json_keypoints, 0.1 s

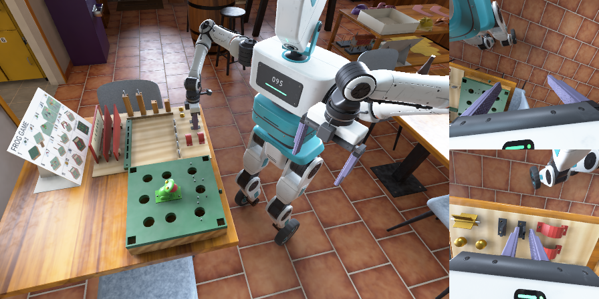R 242 -409 34, 0 0 -100, 47 88 0, 27. L 319 304 418, 0 0 -100, 0 100 0, 128. Base. Camera 807 465 939, -46 -51 -73, -76 65 2
{"right": {"points": [242.3, -408.4, 154.2, 231.2, -429.3, 34.3, 253.1, -388.1, 34.2]}, "left": {"points": [319.0, 303.7, 538.4, 319.1, 377.7, 418.4, 319.1, 229.7, 418.4]}, "base": [0.0, 0.0, 0.000]}

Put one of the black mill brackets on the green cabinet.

{"right": {"points": [242.2, -408.4, 154.2, 237.5, -417.5, 34.2, 246.8, -399.9, 34.2]}, "left": {"points": [319.0, 303.7, 538.4, 319.1, 377.7, 418.4, 319.0, 229.7, 418.4]}}
